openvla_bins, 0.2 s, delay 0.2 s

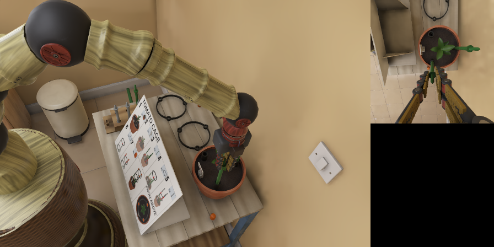R 120 126 944, -4 57 82, 94 -25 22, 16. Base. Camera 1838, 4 -57 -82

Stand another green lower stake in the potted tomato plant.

128 132 133 128 128 128 0 128 128 128
